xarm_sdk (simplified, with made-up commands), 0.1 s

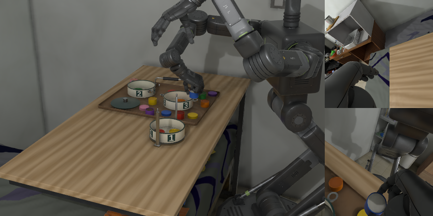R 373 -127 131, -7 -30 -95, -98 22 1, 23, tips 15 20 124, 15 71 125, 6 45 63, -10 41 56, -22 41 51. L 525 319 493, 0 0 -100, -100 0 0, 96, tips 15 12 123, 21 -106 124, 4 -106 125, -13 -107 122, -28 -104 102. Base. Camera 672 1602 832, -8 -91 -41, -100 9 1
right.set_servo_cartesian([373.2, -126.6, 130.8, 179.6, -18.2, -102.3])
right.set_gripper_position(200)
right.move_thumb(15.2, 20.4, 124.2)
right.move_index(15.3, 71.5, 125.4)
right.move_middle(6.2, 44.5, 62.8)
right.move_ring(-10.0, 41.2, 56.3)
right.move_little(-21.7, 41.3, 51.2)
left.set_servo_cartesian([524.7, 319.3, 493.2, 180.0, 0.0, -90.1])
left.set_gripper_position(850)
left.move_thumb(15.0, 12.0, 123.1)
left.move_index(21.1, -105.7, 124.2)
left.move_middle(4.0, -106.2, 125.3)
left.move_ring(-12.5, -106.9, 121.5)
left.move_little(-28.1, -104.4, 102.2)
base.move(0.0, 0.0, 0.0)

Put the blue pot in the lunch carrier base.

right.set_servo_cartesian([387.2, -105.7, 153.4, 179.7, -18.1, -119.0])
right.set_gripper_position(68)
right.move_thumb(16.2, 35.1, 121.1)
right.move_index(16.8, 58.0, 122.4)
right.move_middle(6.2, 44.9, 62.5)
right.move_ring(-10.6, 41.7, 56.0)
right.move_little(-21.4, 41.6, 50.8)
left.set_servo_cartesian([524.7, 319.5, 492.8, 180.0, 0.0, -90.1])
